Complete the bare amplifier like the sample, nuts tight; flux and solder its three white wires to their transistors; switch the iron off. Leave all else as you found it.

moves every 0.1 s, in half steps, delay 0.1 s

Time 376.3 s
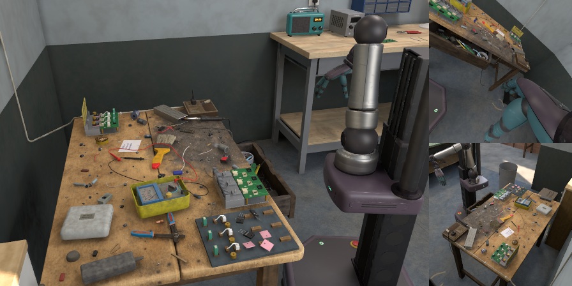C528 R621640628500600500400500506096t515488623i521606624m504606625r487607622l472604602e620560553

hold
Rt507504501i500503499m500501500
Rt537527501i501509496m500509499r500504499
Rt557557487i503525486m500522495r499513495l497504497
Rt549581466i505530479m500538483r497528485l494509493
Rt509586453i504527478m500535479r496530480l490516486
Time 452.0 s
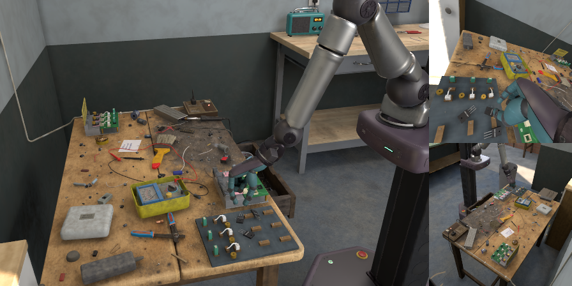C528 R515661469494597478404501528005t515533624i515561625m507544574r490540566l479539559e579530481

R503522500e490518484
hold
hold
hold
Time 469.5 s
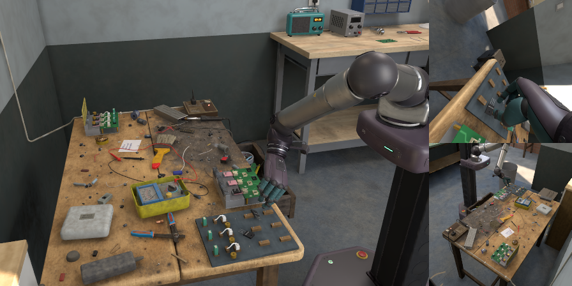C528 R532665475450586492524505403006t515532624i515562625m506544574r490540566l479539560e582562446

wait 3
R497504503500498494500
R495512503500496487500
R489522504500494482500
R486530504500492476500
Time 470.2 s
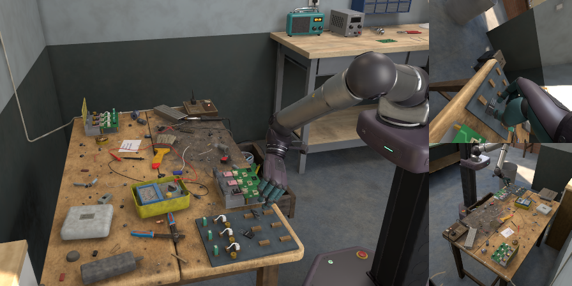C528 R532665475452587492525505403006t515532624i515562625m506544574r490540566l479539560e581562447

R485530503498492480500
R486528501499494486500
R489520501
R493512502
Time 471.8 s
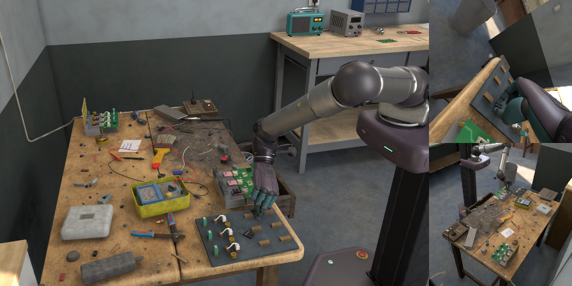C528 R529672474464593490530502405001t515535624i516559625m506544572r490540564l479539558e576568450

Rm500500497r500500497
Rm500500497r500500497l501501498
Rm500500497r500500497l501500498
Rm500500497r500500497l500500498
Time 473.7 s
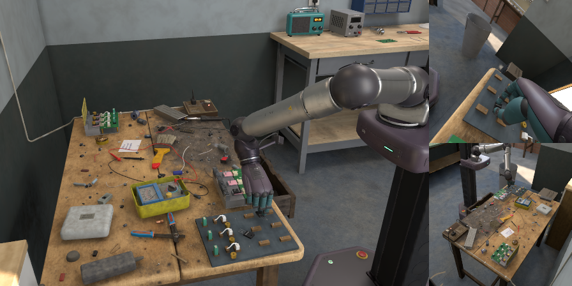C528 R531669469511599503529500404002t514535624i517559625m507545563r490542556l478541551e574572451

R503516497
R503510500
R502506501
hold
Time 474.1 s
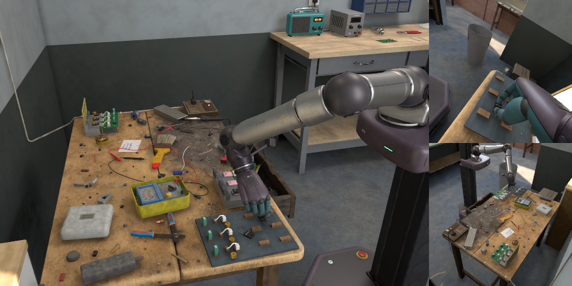C528 R532672468520598505529499404002t514535624i517559625m507545563r490542556l478541551e572575452

hold
hold
hold
Rt501507497i500493497m500500502r500500502l500500501
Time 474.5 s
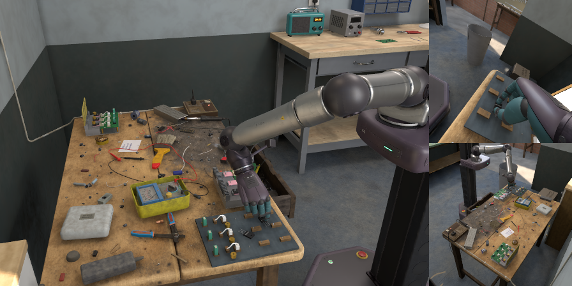C528 R532672468520598505528499404002t514535624i517559625m507545563r490542556l478541551e572575452

Rt501499499i499501499m500499506r500498506l500499503
Rt501494500i499506500m500497508l501498507
Rt501493501i499507501m500499508r500499507
Ri499505501
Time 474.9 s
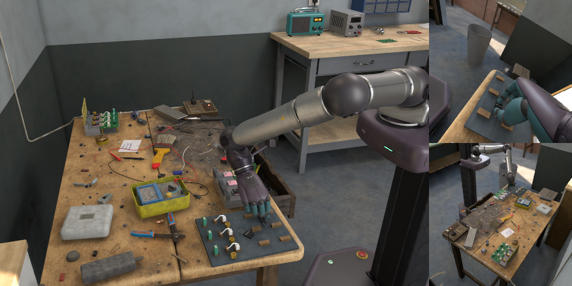C528 R532672468520598505528499404003t515534624i516560625m507544568r490541561l478540555e572575452

Rt500498500m500500502r500500502l500500502
R500496503m499500502r500500502
R500494503
hold
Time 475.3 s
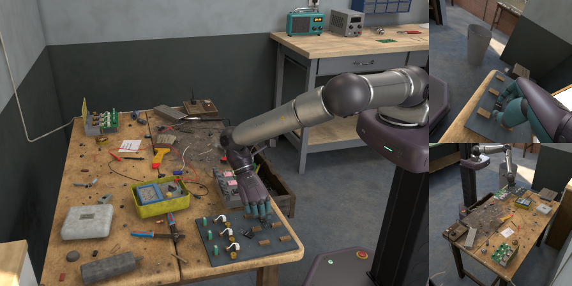C528 R532672468520598505528499404011t515529624i515566626m506543574r490540566l478539559e572575452

hold
hold
R502498501
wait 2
R502496501t500501500i500497499
R502492501t500506499i501493498m500500499r500500499l501500499
R502482501500502500500t500501500i500498500m500501500r500499500l501500500
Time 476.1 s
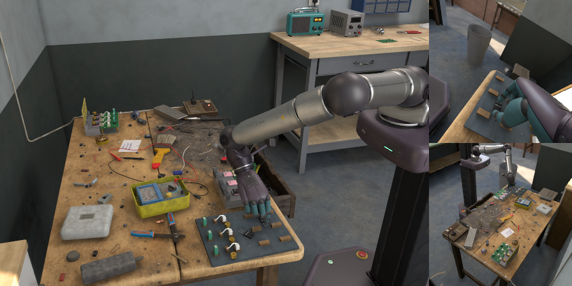C528 R532671468520598505528499404009t515529624i515564625m506543574r490540566l478539559e572574452

R502474504500508500500t500504499i500496499m500500499r500500499
R500468506500522500500t500507498i501493498m500500497r500500497l500500498
R499466507501540498500t500499500i500501500m500500501r500501500l500500501
R498472509501562498500t500501500i500499500m500500501r500501500l500499500
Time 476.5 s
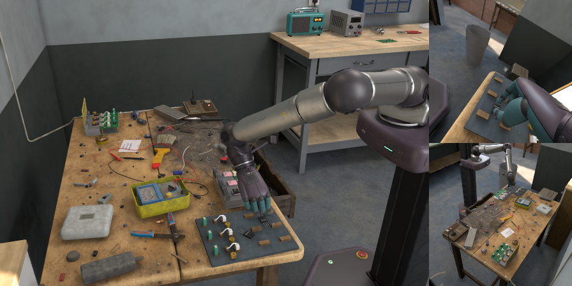C528 R532668468520598504525499403002t515534623i516559624m506543572r490540565l479539558e573572452

R498478512501582498500t500504499i500496499m500500498r500501498l500500498
R498486514501598498500t501508498i501492498r500500497l501500497e522460493
R498492514501608498500t500498501i500503501m500500502r500499502l500500501
R500496516501612498500t500499501i500502501m500500502r500499502l500500502
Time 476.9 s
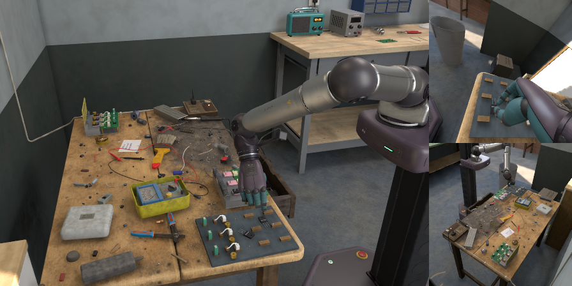C528 R531665469521598496480500402000t516539622i517554623m506543570r490541563l479539557e576564451

R500498516500614500500t499496502i499505502m500500503r500500503l500500503
R500500516500614500500t500503499i500497499m500500499r500500499l500501500e549458476
R501500517501612498500t499497501i499502501m500500501r500500501l500500501e556462471
R503500515500602497500t500497501e558468468
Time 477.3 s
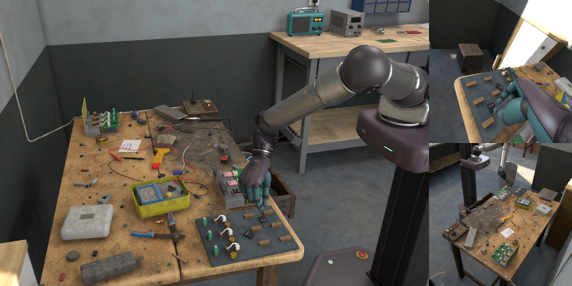C528 R530664470517597485433500426000t515536624i516558625m506543573r490540566l479539559e581558449

R502500513500588497500e553472472
R502500510500566500500
R502500507500546500500i500501500
R500500506502528501500
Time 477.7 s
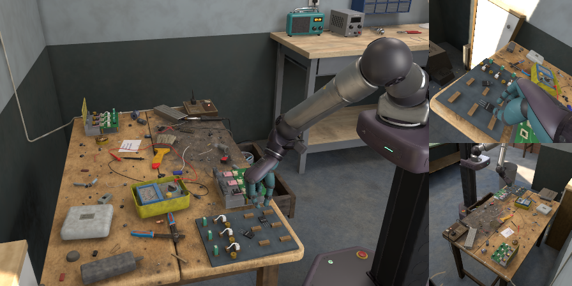C528 R530665472509597479406502467003t515534624i516560625m506543574r490540566l479539560e589554445

R502500504
hold
R502498501500500500500
hold
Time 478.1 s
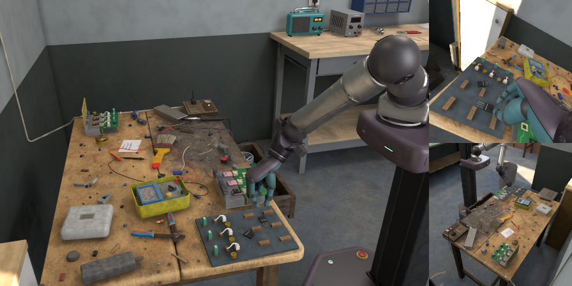C528 R530665472506597478402501479003t515533625i516560625m506543574r490540566l479539560e591553444

hold
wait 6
R501506498
R501512496
R502524488
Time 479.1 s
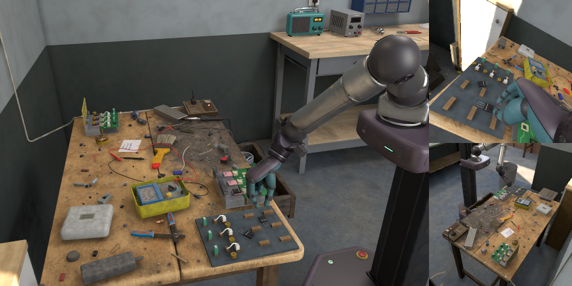C528 R530665472506597478402501478003t515533625i516560625m506543574r490540566l479539560e591553444

R502530486
R503534487e499534483
R502530491
R503524497
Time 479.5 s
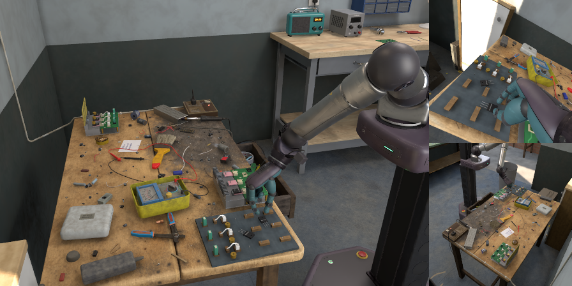C528 R530670470506597478402502478003t515533625i516560625m506543574r490540566l479539560e591557442

R501516498
R502510501
hold
hold
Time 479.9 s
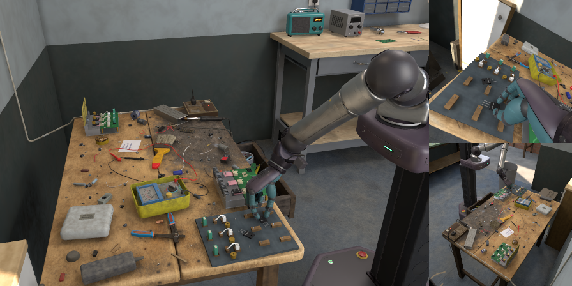C528 R530673469506597478402502478003t515533625i516560625m506543574r490540566l479539560e590560441

hold
Rt500505500i501495500
hold
Rt500506500i501495500
Rt499506500i500494500
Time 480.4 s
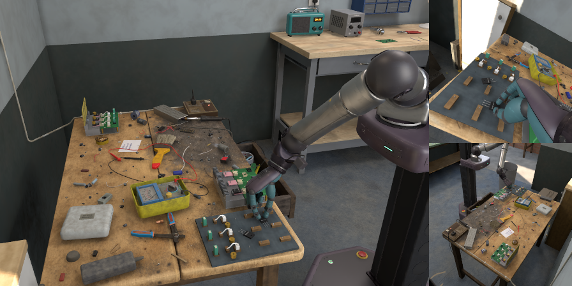C528 R530672469506597478402501478000t516537625i517556626m506543574r490540566l479539560e590560441

Rt499506500i500495500
Rt500504499i500497499
Rt500508497i501494497m500500498r500500498l500500498
R500500503t501512495i502491495m500500497r500500497l501500497
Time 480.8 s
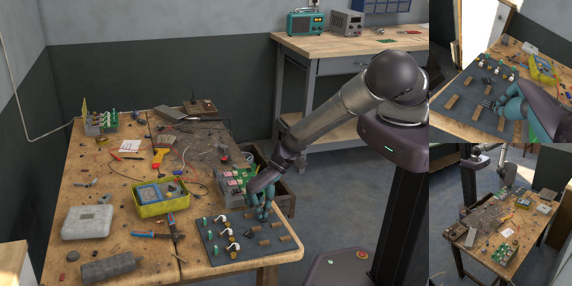C528 R530672469506597478402502478000t515538626i516553626m506543574r490540566l479539560e590560441

Rt501513495i502491495m500500497r500500497
Rm500500497r500500497l501501497
Rt501511496i501490496m500500497r500500497
Rt501507497i501494498m500500497r500500497l500500498
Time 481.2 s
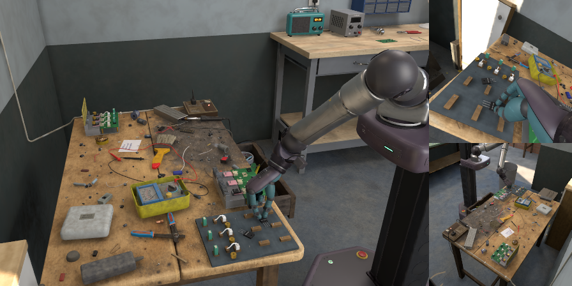C528 R530672469506597478402502478000t515538625i517555625m506543570r490540562l479540556e590560441

Rt500506498i500495498m500500497r500500497l500500498
Rr500501498l500501498
Rm500501499l500501499
hold
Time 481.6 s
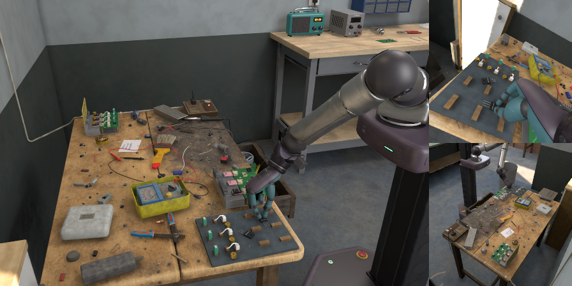C528 R530672470506597478402501478000t515538625i516555625m506544567r490541559l479541553e590560441

R502496501
R502490501
R502478501
R500462503
R498446509500494500500
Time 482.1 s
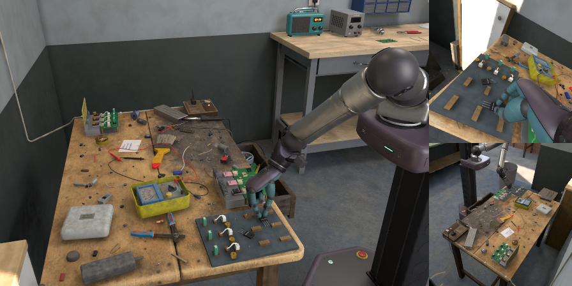C528 R530671469506597478402501478000t514538625i516555625m506544567r490541559l479541553e590558441

R493432515500484500500e505450525
R484428531500466500500
R475432545500448500500
R462444563500428500500
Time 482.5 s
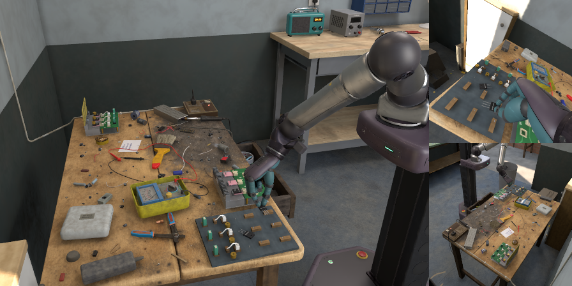C528 R528660473509597480406501465000t514538625i516555625m506544567r490541559l479541553e589550447

R455458577500412500500e399518582
R452474588500400500500e387542590
R452486593498394499500t501507498i501493498e385562594
R451496595498392499500t501509497i501492497m500500499r499501499e392574599
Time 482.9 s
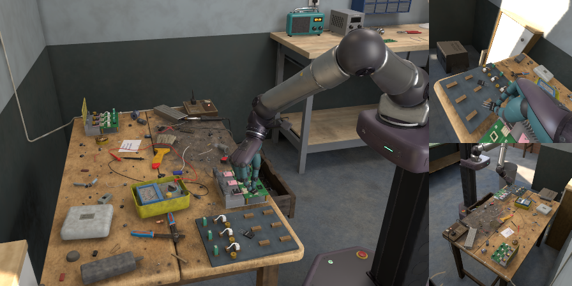C528 R522655483516598486429501430000t514538625i516555625m506544567r490541559l479541553e578552456

R451504595498394499500t502510497i502491497m500500498l500501499e402580600
R453512592498398499500t502511496i502490496m500500497r500501498l500501498
R457518584498404499500t502512496i502489496r500501498
R464522570498418499500t502513496i502488496
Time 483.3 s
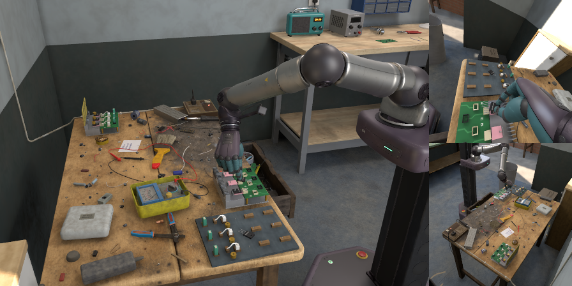C528 R514656497522597496478501402000t514538624i517555625m506545564r490542557l478542552e562563471

R472524555500434500500r500501499
R482520537499456502500m500501499
R489516522499474502500t501510496i500490496
Rt501506498i500493498
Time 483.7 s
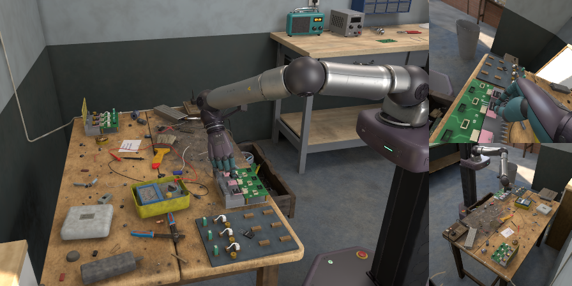C528 R510659506522597504513501401000t515539625i517555626m506545563r490543556l478542551e555573481

Rt501505498i500494498m500499502r500500501l500500501
Rm500499503r500499502l500499502
hold
Rr500499502l501499501
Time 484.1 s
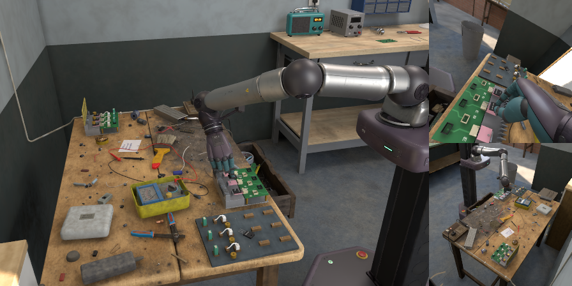C528 R509660507522597504516501401000t515538624i516555626m506544565r490542558l478541553e554575483

hold
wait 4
R497502500503502487500
R494506500505504475500
R494508500506504474500
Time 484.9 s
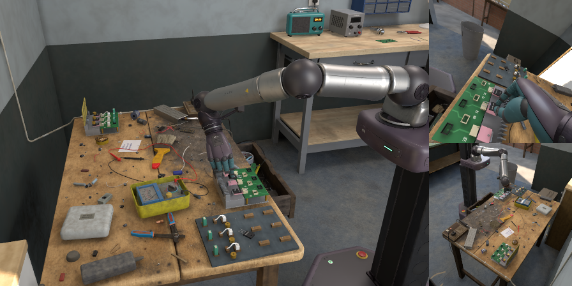C528 R509660507527596505515501401000t515538624i516555626m506545566r490541559l479540553e553577484

hold
hold
hold
hold
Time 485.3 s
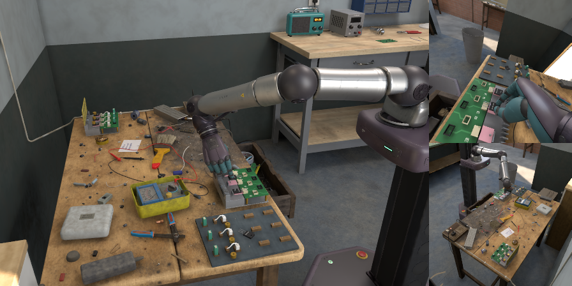C528 R509661507534594507514502401000t515538624i516555626m506545566r490541559l479540553e552580487

hold
hold
hold
R500498497
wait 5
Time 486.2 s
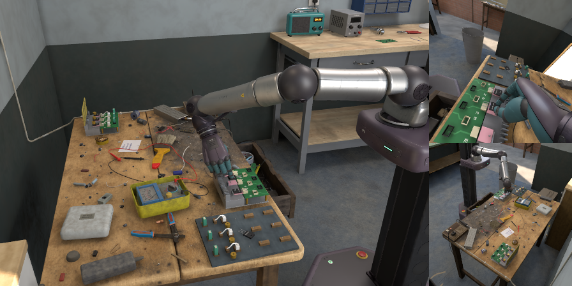C528 R509661506534594507514502401000t515538624i516555626m506545566r490541559l479540553e552580487

R503500503
R503504503
R503508503
R502510501
R502512501
R502512501
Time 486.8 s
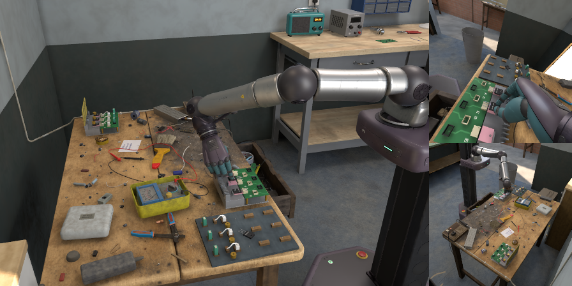C528 R509662506534594507514502401000t515538624i516555626m506545566r490541559l479540553e552580487

R502514501
R502512501
hold
R502504501
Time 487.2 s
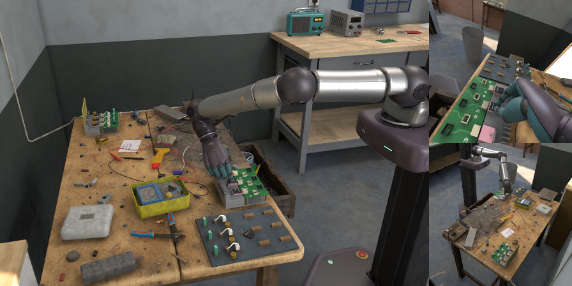C528 R509665506534594507514502401000t515538624i516555626m506545566r490541559l479540553e552582487

hold
hold
hold
R503498500m500499501l500500501
R503496500t500503499i500497499m500500502r500500502l500500502
